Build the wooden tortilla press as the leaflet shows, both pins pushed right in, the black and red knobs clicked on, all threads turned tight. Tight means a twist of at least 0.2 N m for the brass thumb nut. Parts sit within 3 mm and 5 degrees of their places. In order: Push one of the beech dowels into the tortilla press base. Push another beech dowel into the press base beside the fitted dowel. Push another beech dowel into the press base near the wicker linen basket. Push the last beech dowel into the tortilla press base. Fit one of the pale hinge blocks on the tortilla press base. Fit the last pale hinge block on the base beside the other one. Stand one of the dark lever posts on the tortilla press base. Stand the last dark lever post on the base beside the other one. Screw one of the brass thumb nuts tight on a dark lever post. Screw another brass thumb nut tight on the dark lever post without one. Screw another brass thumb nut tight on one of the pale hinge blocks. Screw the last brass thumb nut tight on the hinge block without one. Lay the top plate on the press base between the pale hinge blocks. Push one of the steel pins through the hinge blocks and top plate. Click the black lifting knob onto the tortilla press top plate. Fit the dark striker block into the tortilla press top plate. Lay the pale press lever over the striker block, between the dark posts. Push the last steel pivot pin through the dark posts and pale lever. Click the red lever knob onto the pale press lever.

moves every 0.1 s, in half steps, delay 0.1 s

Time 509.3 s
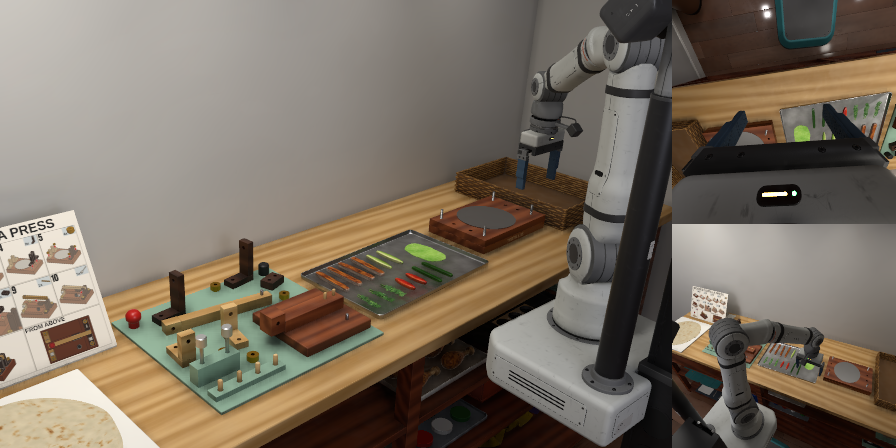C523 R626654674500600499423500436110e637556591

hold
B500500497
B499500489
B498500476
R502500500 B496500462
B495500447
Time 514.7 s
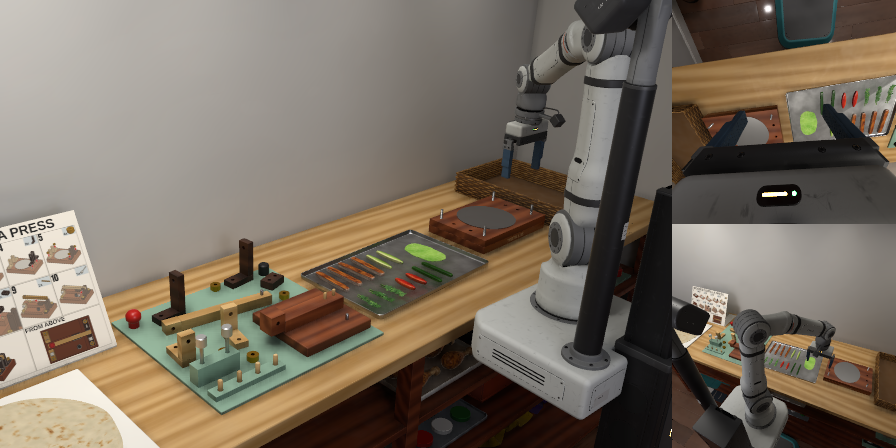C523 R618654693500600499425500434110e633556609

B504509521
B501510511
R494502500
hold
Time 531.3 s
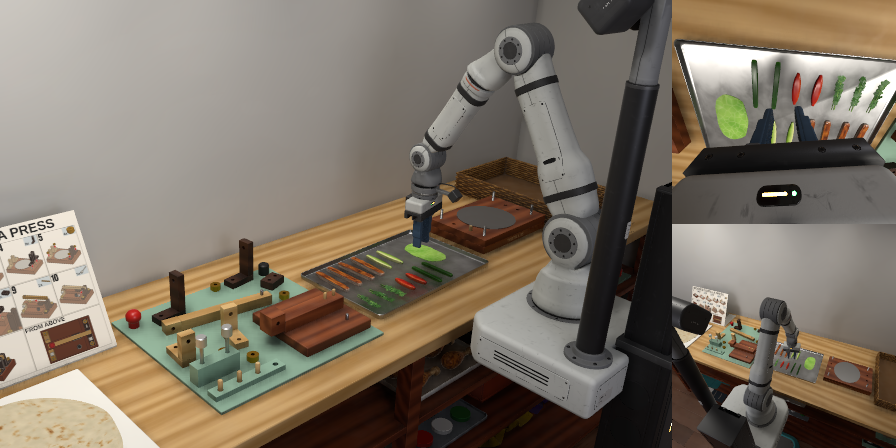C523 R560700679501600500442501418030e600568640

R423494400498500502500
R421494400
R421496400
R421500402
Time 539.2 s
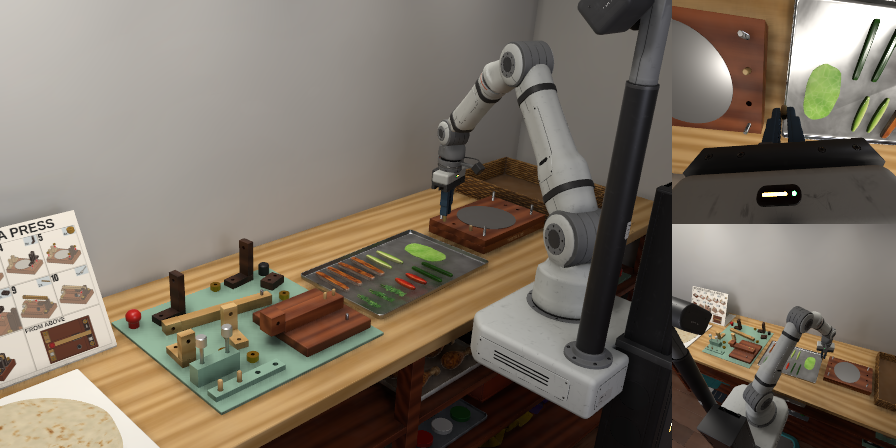C523 R586701735500600499443499418009e609581666

R541516560
R522516535
R507512514
R502508504
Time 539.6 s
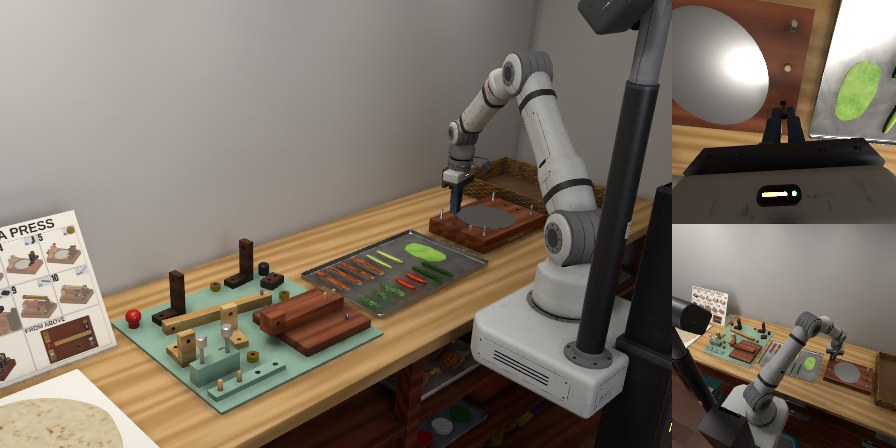C523 R593704746500600499443500418009e613588675

hold
hold
hold
R498504498
R498508498
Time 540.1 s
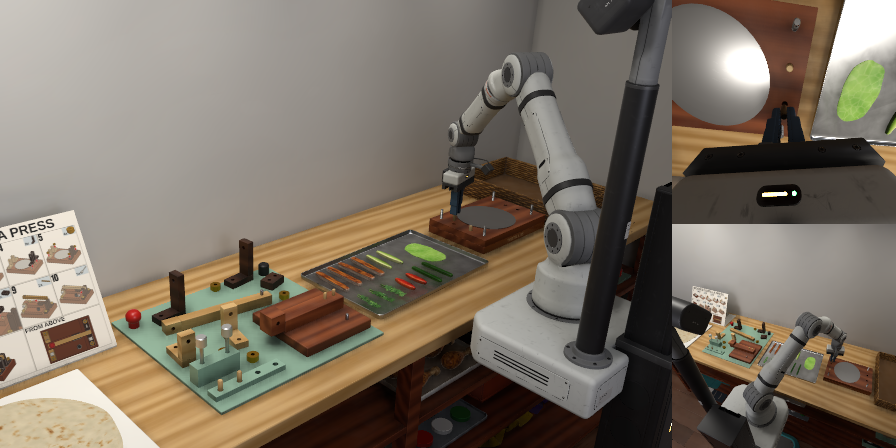C523 R593705746500600500443500418009e613589676

R500514500
R500518500
R500518500
R500514500
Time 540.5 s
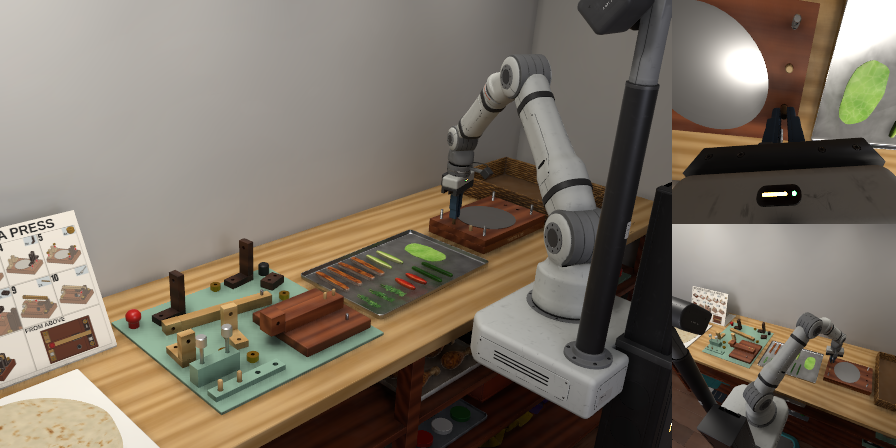C523 R593708746500600500443500418009e612590677

R500512500
hold
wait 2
R500504500
R500500500498500500512
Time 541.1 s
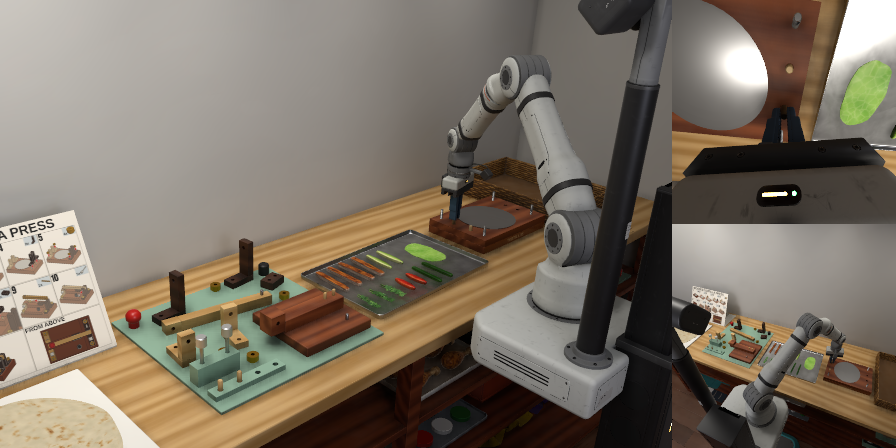C523 R593709746500600500443500418009e612591678

hold
hold
hold
R500496500
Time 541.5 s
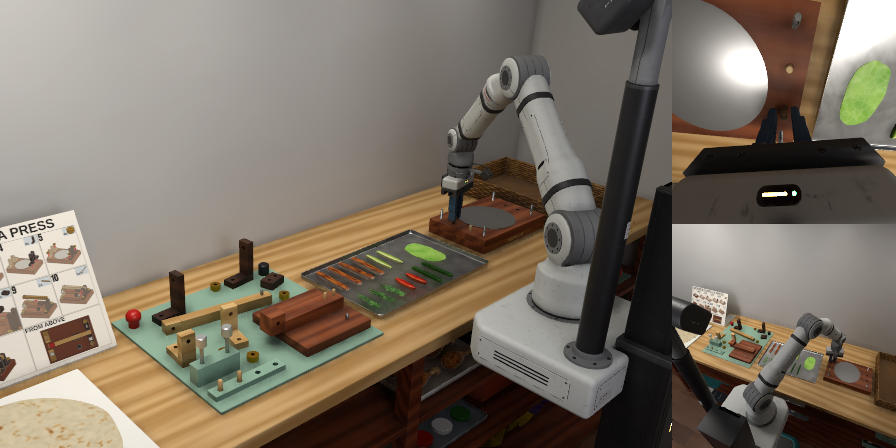C523 R593709746500600499443499418021e612591678

R500484500
R500474500
R500476500
R500486498
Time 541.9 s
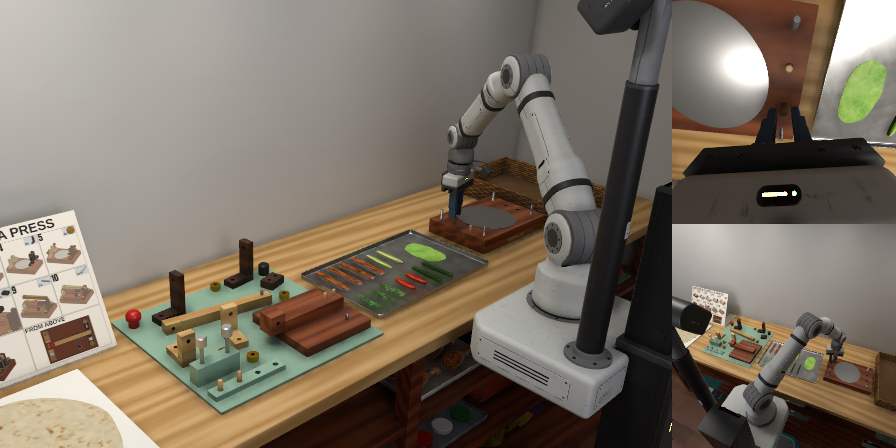C523 R593706746500600499443499418021e612589677

hold
hold
R500500500500500500479
hold
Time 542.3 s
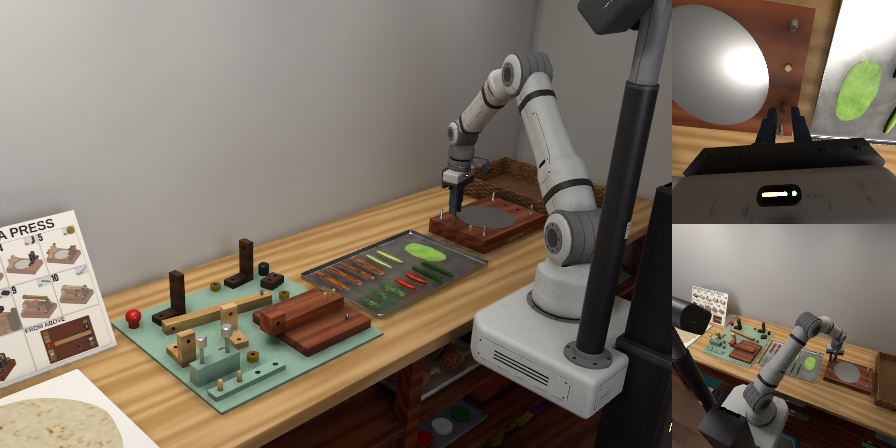C523 R593704746500600499443499418021e613588676

hold
hold
hold
hold
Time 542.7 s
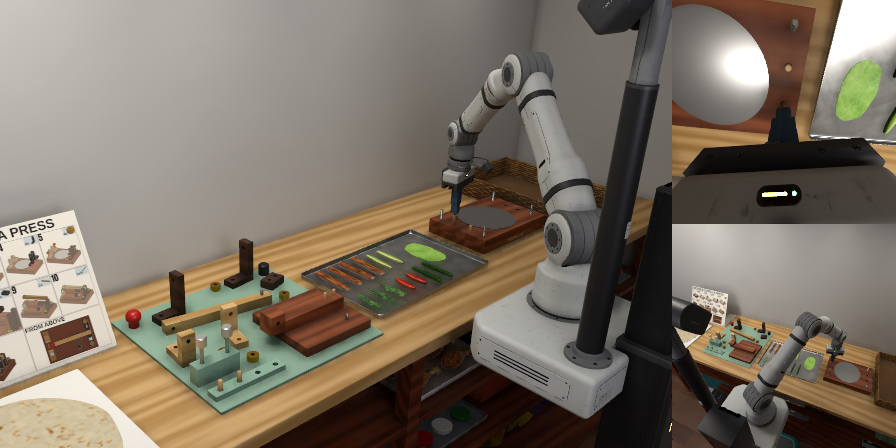C523 R593704746500600499443499418000e613588676

R502502500
R502512500
R500522500
R500528500
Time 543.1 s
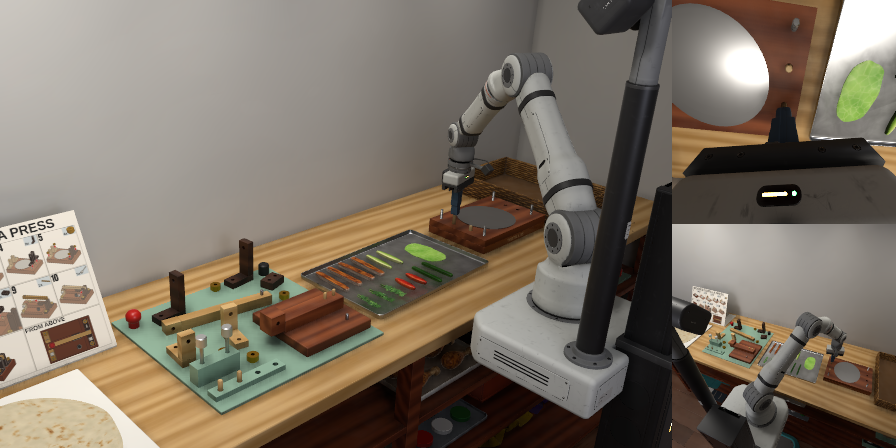C523 R593706746500600499443499418000e613589676

R500536500
R500546500
R500544500
R498536498
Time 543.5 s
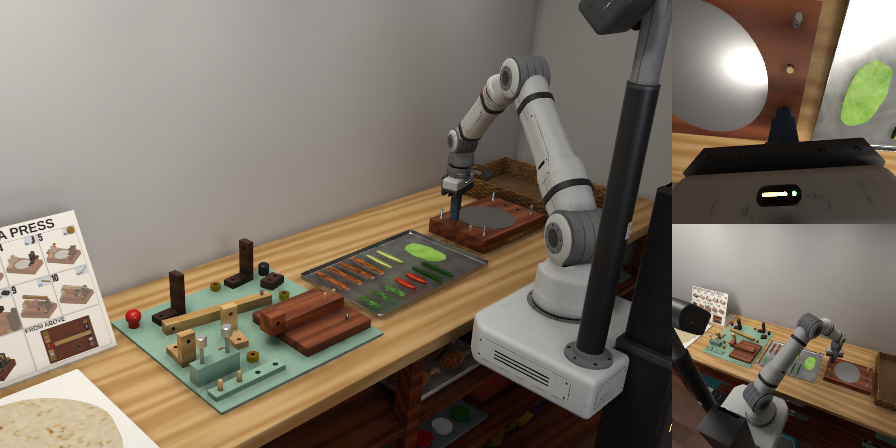C523 R593709746500600500443500418000e612591678

R498532498
R500520498
R500506498
R500504498
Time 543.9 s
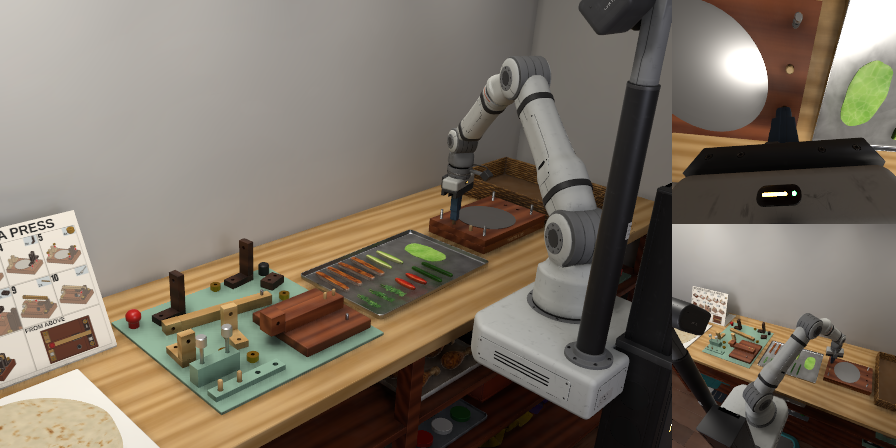C523 R593709746500600499443500418000e612591678

hold
hold
R498490496
R493478490500496500530
R478466469500488500500
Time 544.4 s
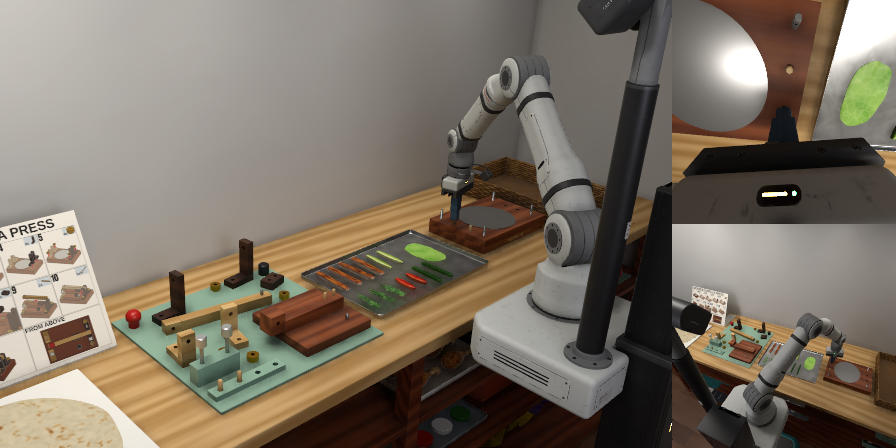C523 R593709746500600499443499418000e612591677

R461462444500478500500
R442468419500468500500
R431478401500462500500
R428482396500460500500
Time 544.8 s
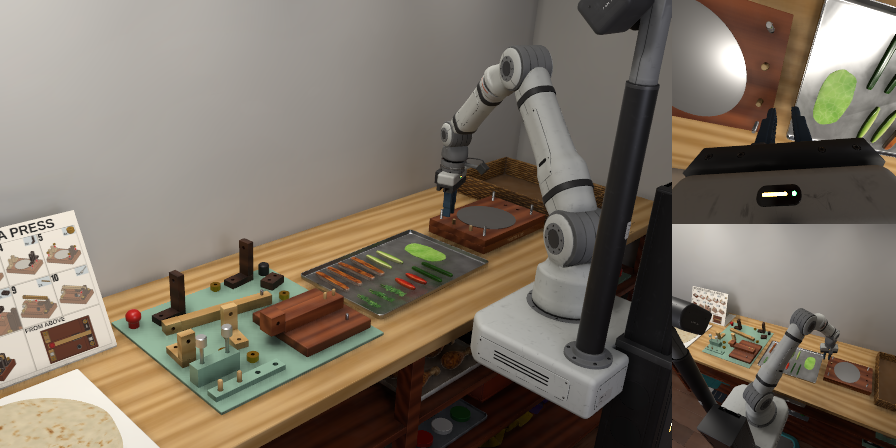C523 R585702735500600499456500410026e609583669

R428480394500458500500
R426480396498458500500
R426482396498458500500
R426482396498458502500
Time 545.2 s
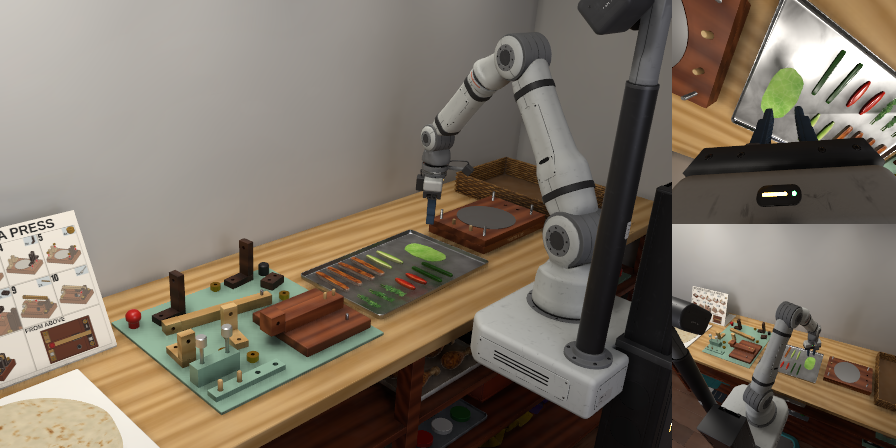C523 R570698712501600500486500401030e603574654

R428480394500458502500
R428480394500460500500
R426480396498460500500
R426482396498458500500
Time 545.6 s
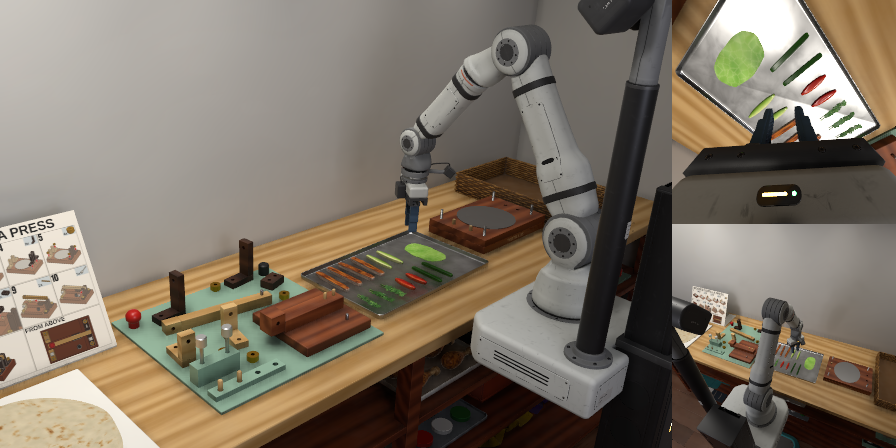C523 R554694689501600500517500401030e598569641

R426482396498458500500
R426480394498458500500
R424480396498458502500
R426486396498458502500
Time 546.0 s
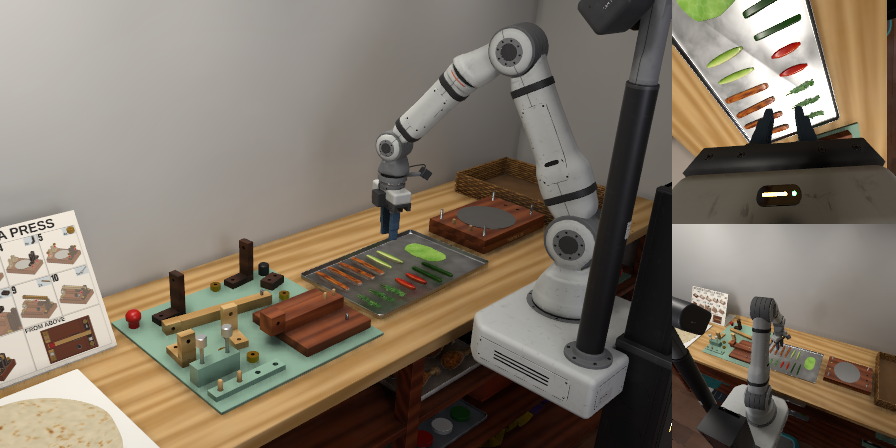C523 R538689666501600500547499412030e594567629

R426494396498460500500
R424506396498460500500
R424514396498458500500
R426518394500458502500
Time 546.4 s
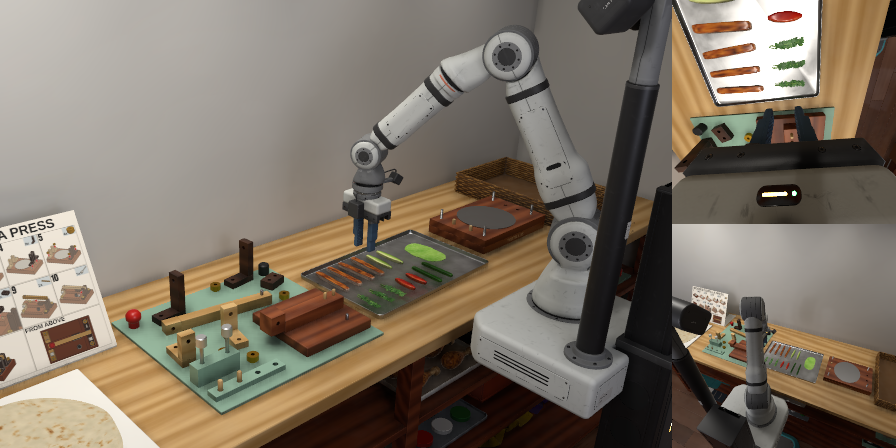C523 R523688643501600500572499430030e588568620

R424520394500460502500
R424520394498460500500
R424520396498458500500
R426520396498458500500
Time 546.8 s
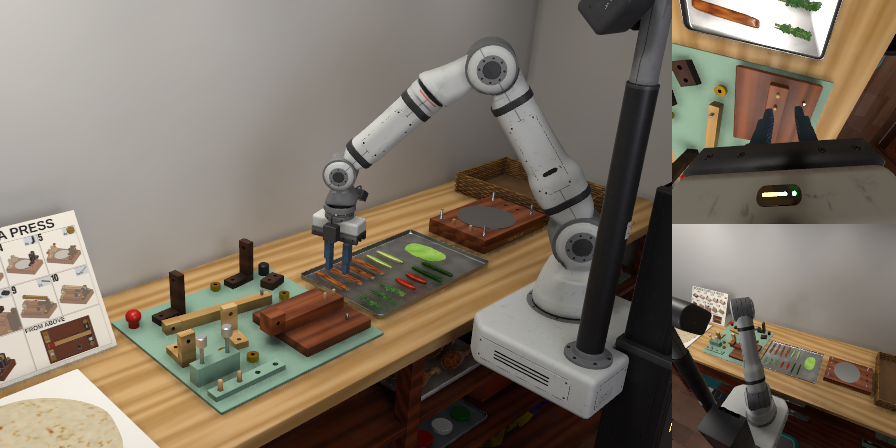C523 R507692620501600500590499456030e577573611

R426520394498458500500
R424522396498460502500
R426520396500460502500
R426520396500458502500
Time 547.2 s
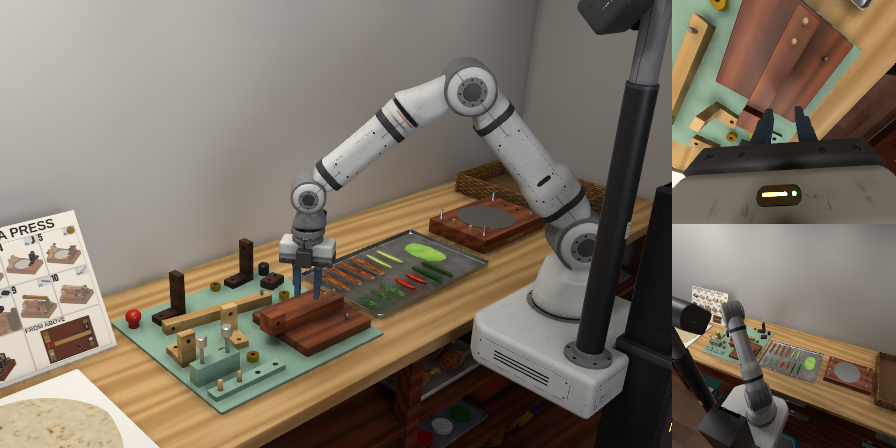C523 R491697598501600500599499486030e565582601

R426520394498458500500
R426520396498460500500
R429520398498460500500
R433524403500462502500
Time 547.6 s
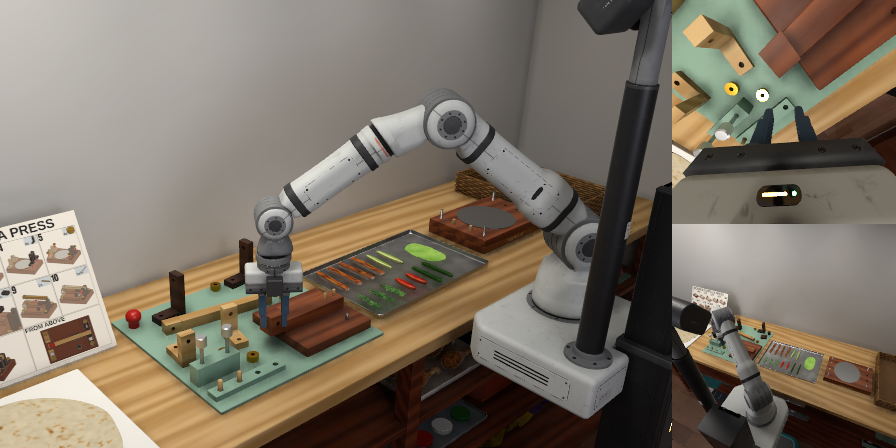C523 R476701575501600500599499517030e554595590

R441528415500466502500
R459532444498478500500
R478530471498488500500
R491520490
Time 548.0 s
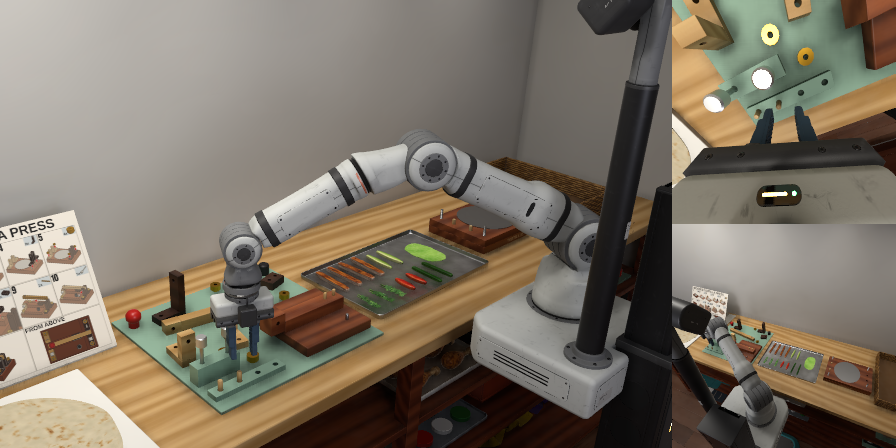C523 R464707557502600500591498540030e545612580

R498510498
hold
hold
hold
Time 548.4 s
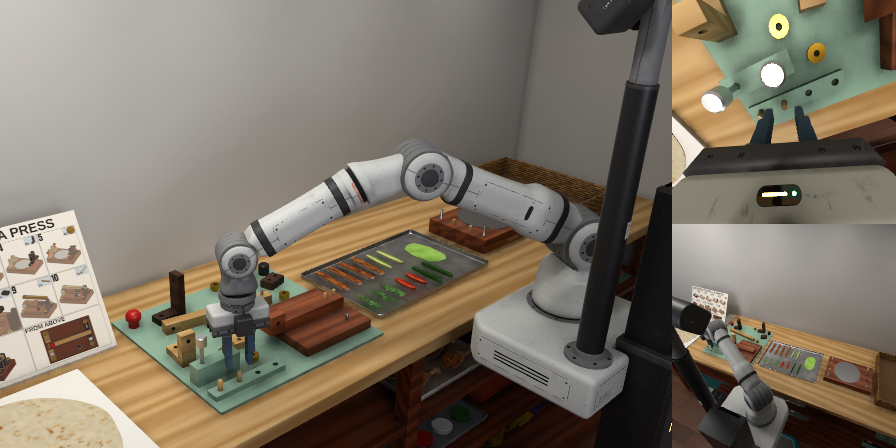C523 R463710556501600500591499542030e544615579

hold
R500498500
R500496500
hold
hold
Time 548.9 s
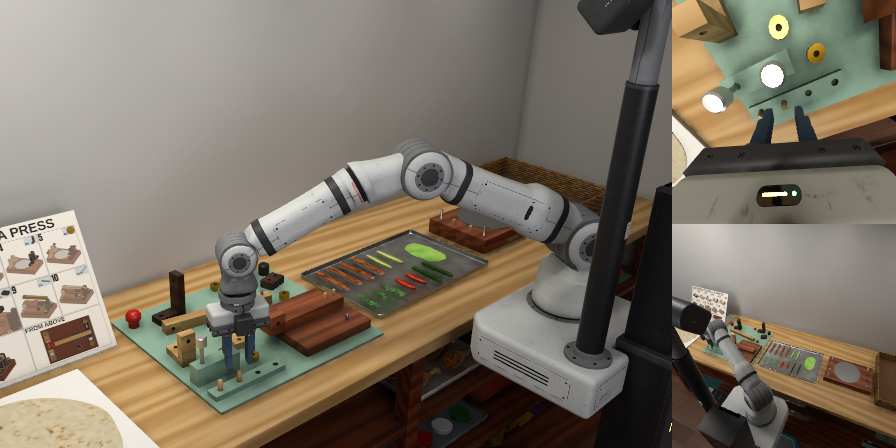C523 R463709556501600500591499542030e544614579

R500502500
hold
hold
hold
R500514500502498502500
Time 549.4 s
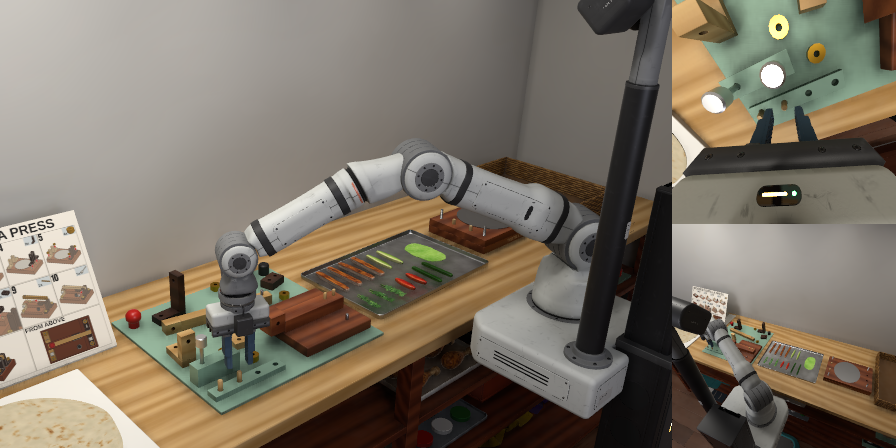C523 R463710556501600500591499542030e544614579

R500528500
R502534500500500500500
R502530502
R500518502
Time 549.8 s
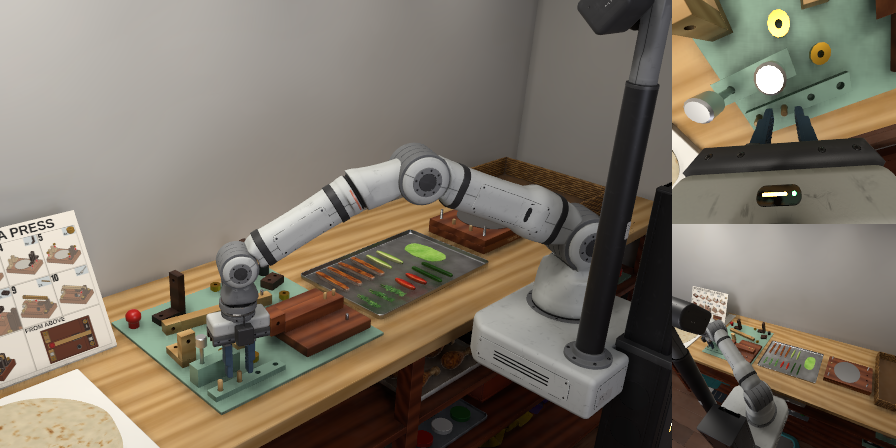C523 R463715556501600501590499543030e543617579

hold
hold
R502498500500500500470
hold
hold
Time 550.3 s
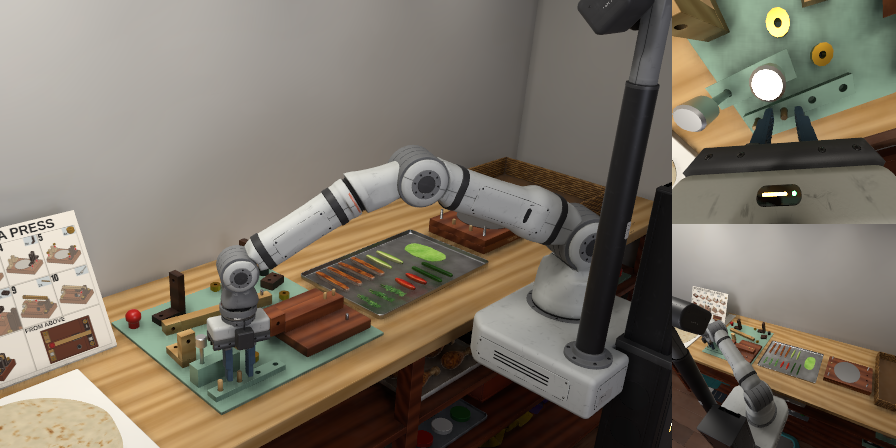C523 R463717556501600500590499543030e543618579

hold
R500500500
hold
hold
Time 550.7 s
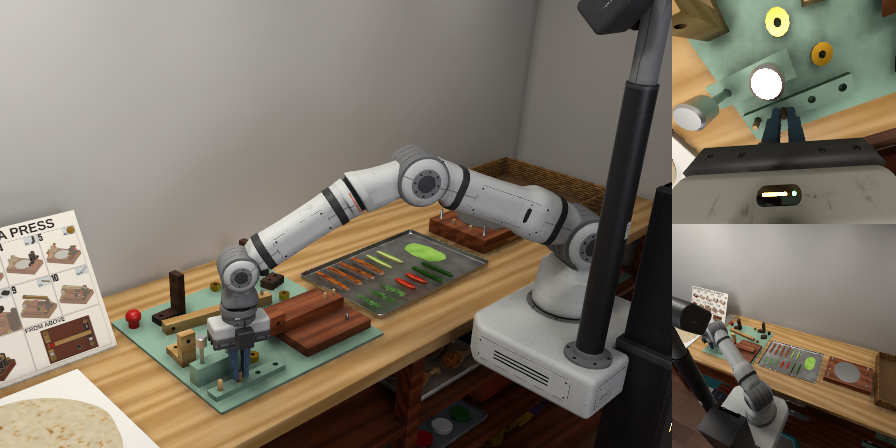C523 R463717556500600500590499543009e543617579

hold
R500478500
R502454502
R513434513500502500500
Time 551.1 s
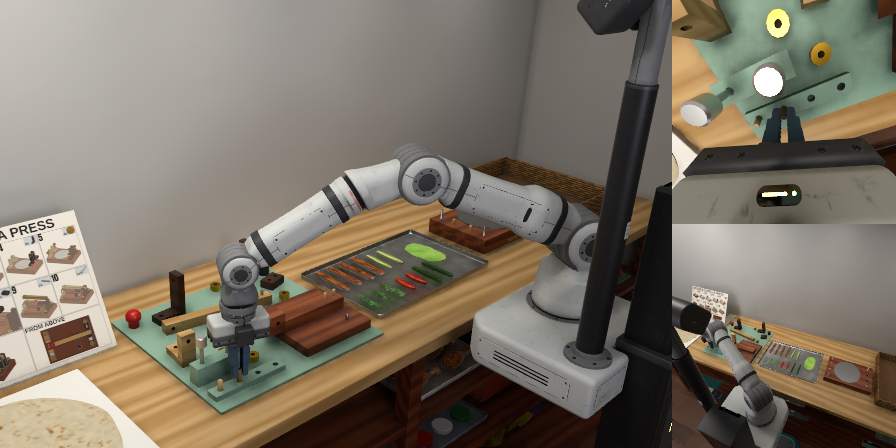C523 R463714556501600500590499543008e543617579

R526432531500504500500
R547450558500508500500
R566476581500510500500
R577492594500512500500
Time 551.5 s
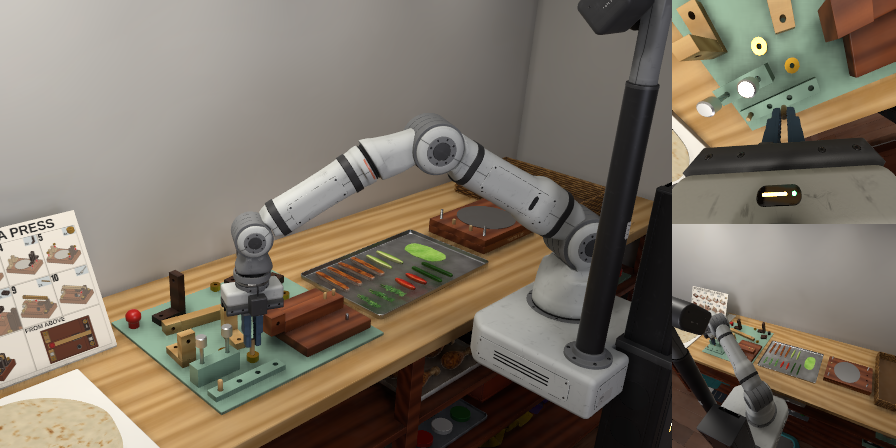C523 R470702565500600500592500539008e549603583

R579496598500514498500
R581498598502514498500
R581498596502512500500
R581498596500512500500
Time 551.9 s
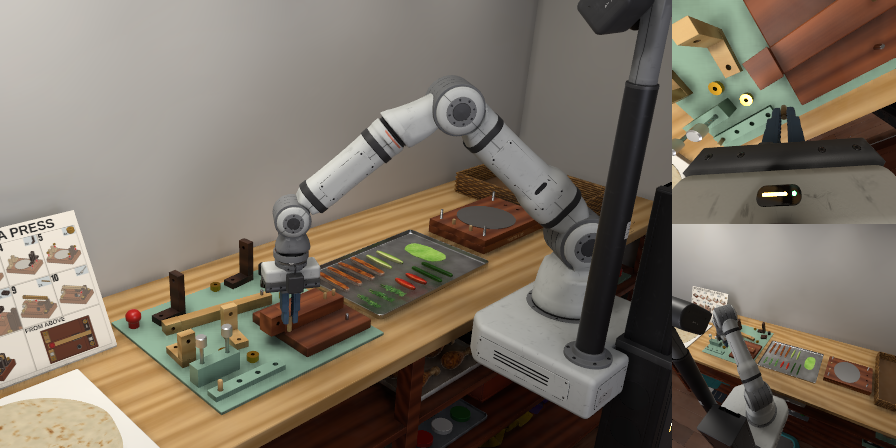C523 R488701586500600500596500529008e560588594

R579498598500514498500
R579498598500514498500
R579498598502514500500
R581498598502512500500
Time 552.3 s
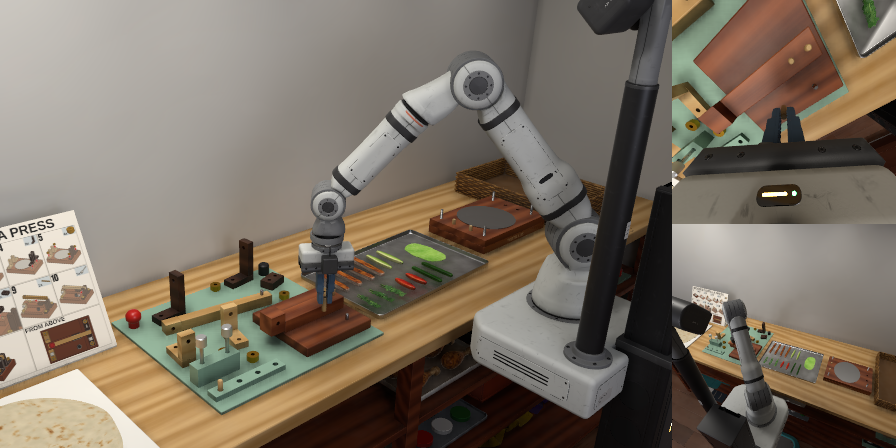C523 R505701607500600500598500520008e570578605

R581498598500512498500
R579500598500514498500
R579498598502514500500
R581498596502512500500
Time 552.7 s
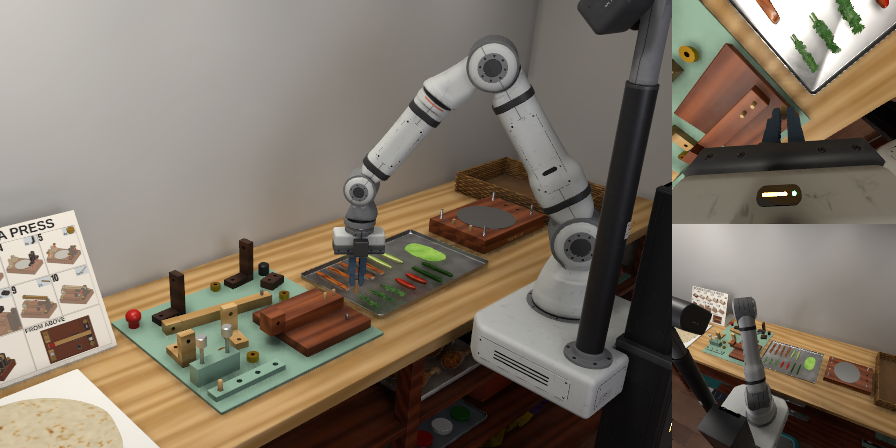C523 R522701628500600499600500509008e580571615

R581498598502512498500
R579498598502514498500
R579498598500514500500
R579498598500512500500
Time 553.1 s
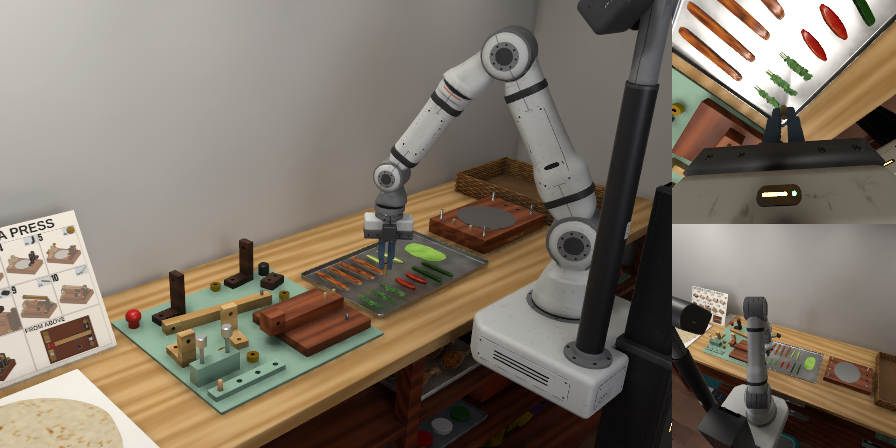C523 R540700649500600500600500500008e589568624

R581498600502512498500
R579498600502514498500
R581498600502514500500
R581498600502512500500
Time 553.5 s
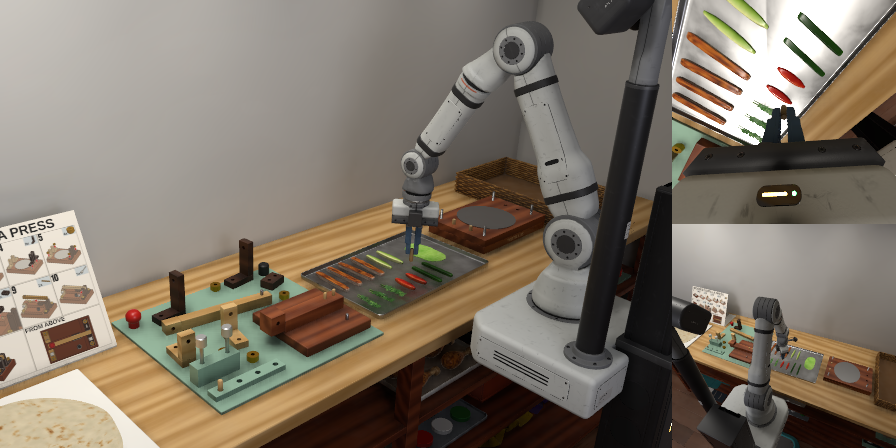C523 R557700670500600499599500489008e598566633

R579498600502512498500
R579498600500514498500
R579498602500514498500
R581500602502512498500
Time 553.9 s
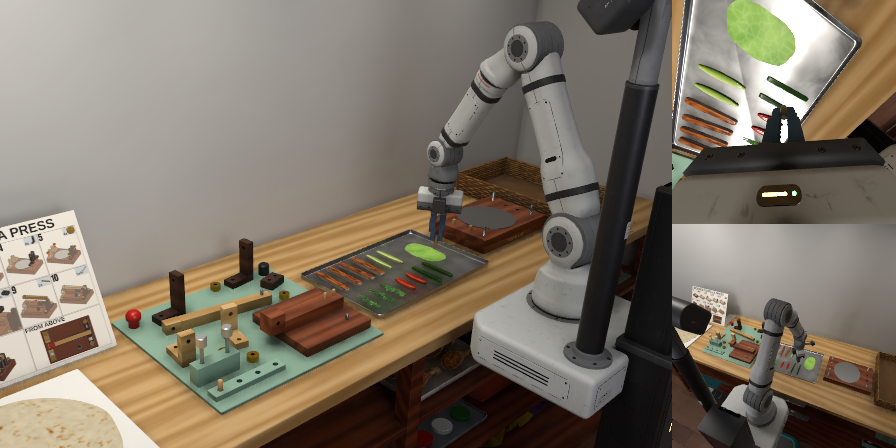C523 R575700692500600499598500480008e605567643

R581500600502512500500
R581498600500514500500
R581498600500514498500
R579498600502512498500
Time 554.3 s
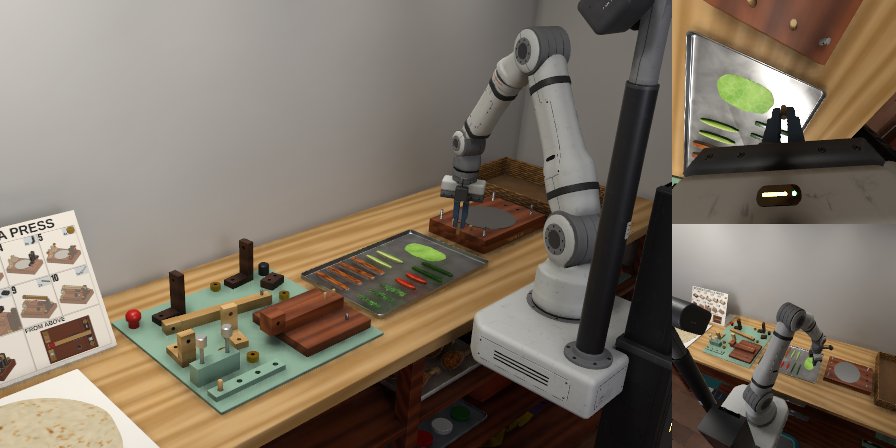C523 R593700713499600499595500470008e613571654

R579498600502512498500
R581498600502514500500
R581498600500514500500
R581498600500512500500
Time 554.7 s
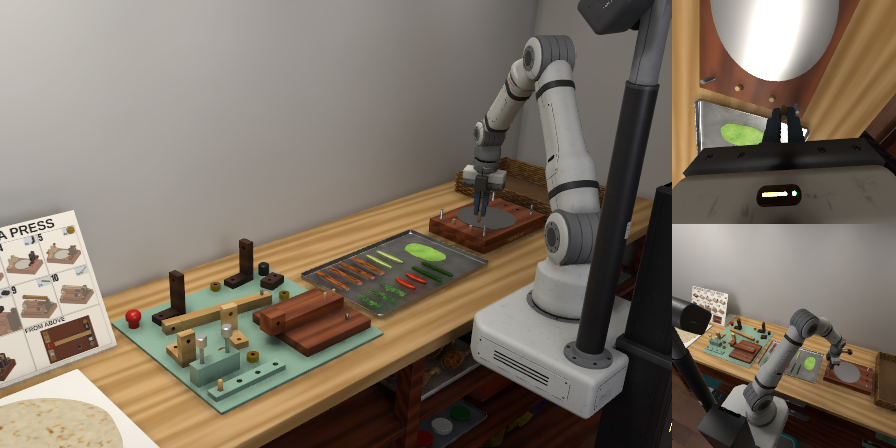C523 R610699734500600499592500461008e621577665

R581498598502512498500
R581498598502514498500
R579498598500514500500
R579500598500514500500
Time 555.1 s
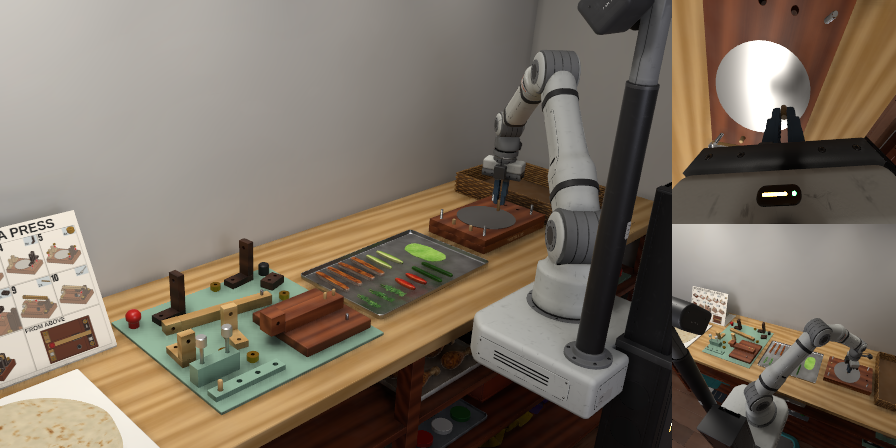C523 R627699756500600499588500452008e629587677

R579502594502512500500
R568508581502510498500
R553516565502510498500
R530524540
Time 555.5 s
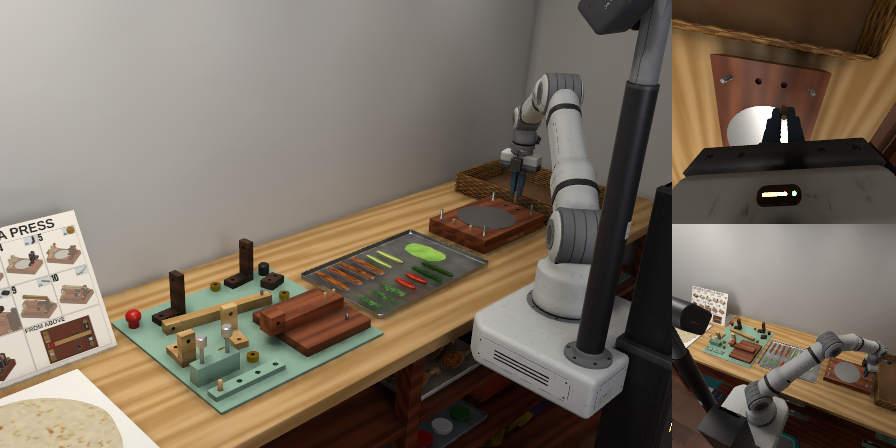C523 R643700775500600499583499444008e637602689

R513526517500502500500
R504518504
R500510500
hold
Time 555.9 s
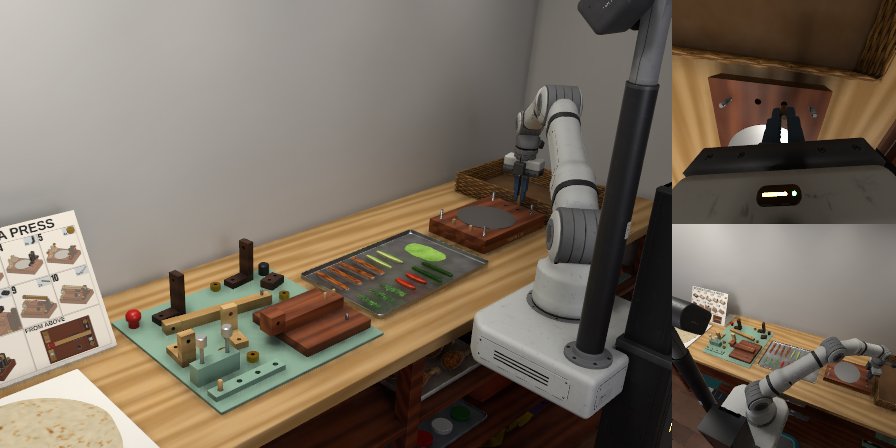C523 R646705779500600499582499443008e639610693

hold
hold
hold
R500504500
R500508500500500502500
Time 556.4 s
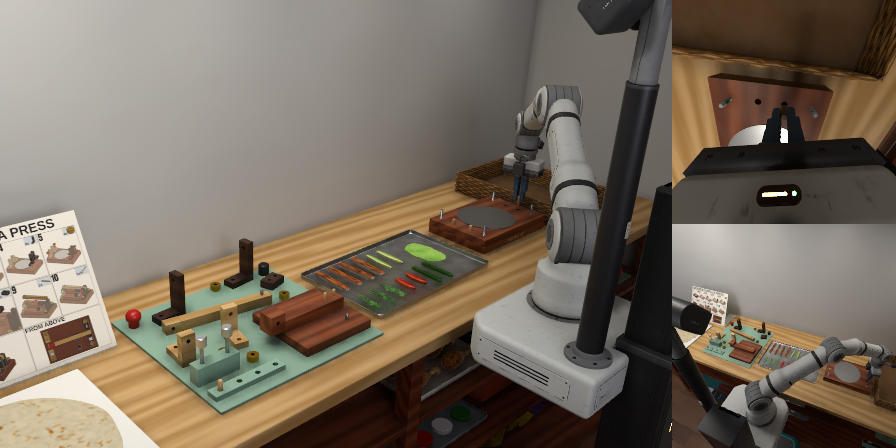C523 R646705779500600499582499443008e639610693

R502514500
R502518500
R500518498
R498516498
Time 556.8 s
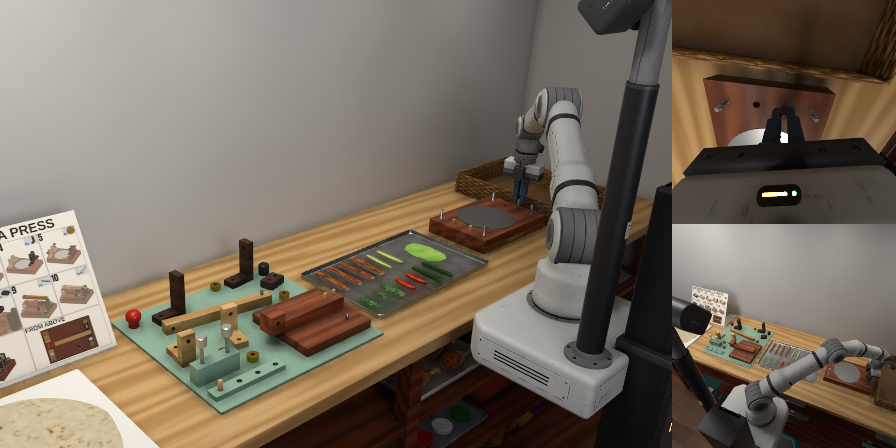C523 R646708779499600499582500443008e640612694

hold
hold
hold
R500506500
R500500500498500500513
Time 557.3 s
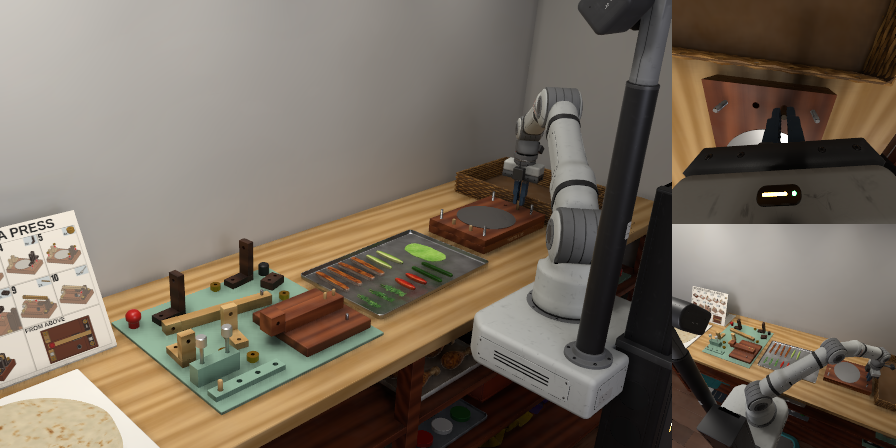C523 R646709779500600500582500443008e640612694

hold
hold
hold
R500496500
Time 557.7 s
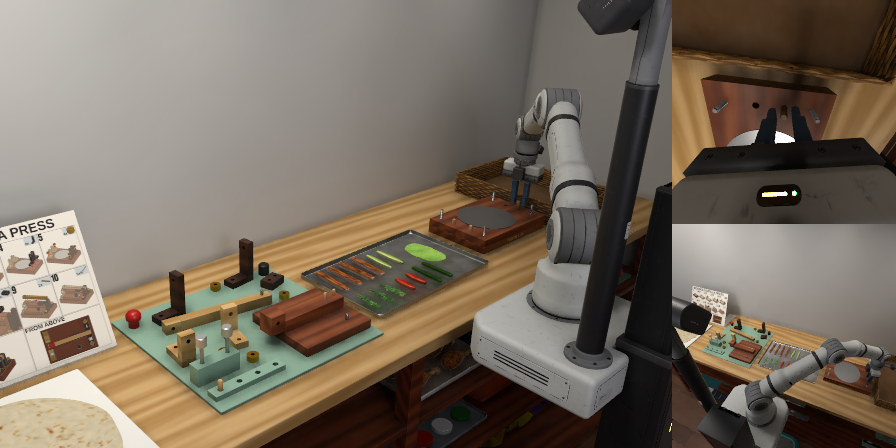C523 R646709779500600499582500443021e640612694

R500486500
R500474498
R500478498
R500488500
